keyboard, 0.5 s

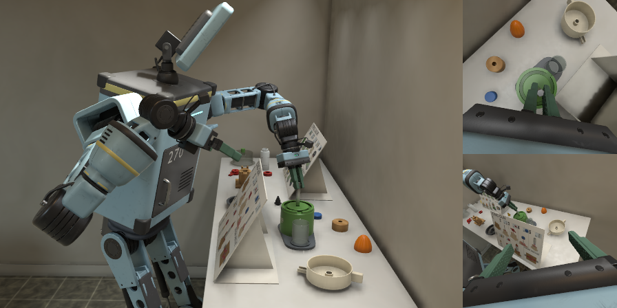R -22 290 1089, 67 56 49, 59 0 -81, 110. L 243 528 1509, 20 91 -36, -87 -1 -49, 11. Base. Camera 714, 0 26 96, 100 -1 0

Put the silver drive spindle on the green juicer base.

L> f12 x11
